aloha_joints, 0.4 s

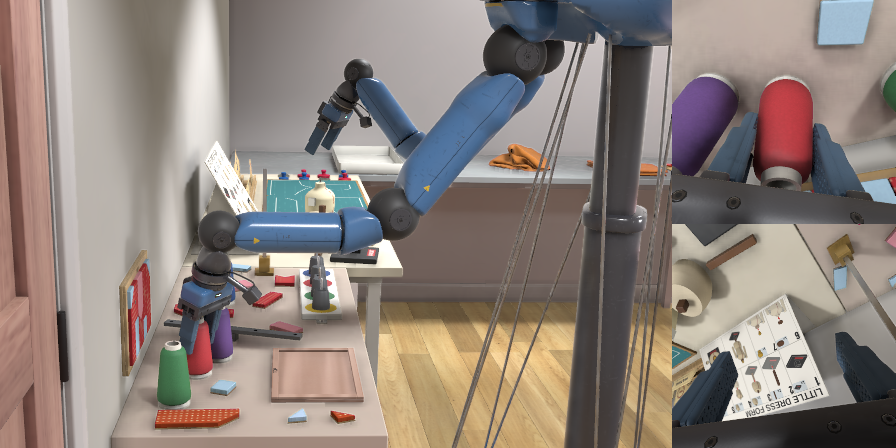R joints 10 32 106 3 -110 -4, 642 -300 324, 48 -4 -88, 7 100 0, 94. L joints 32 31 61 10 -82 -44, 589 493 66, 24 -5 -97, 19 98 0, 50. Torso joints 732. Base. Camera -121 1815 646, 31 -92 -23, -95 -32 2
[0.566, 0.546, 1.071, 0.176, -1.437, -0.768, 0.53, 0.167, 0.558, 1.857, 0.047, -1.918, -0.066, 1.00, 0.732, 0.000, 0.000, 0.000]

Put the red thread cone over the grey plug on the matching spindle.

[0.563, 0.541, 1.179, 0.174, -1.538, -0.747, 0.43, 0.168, 0.557, 1.858, 0.048, -1.918, -0.066, 1.00, 0.732, 0.000, 0.000, 0.000]
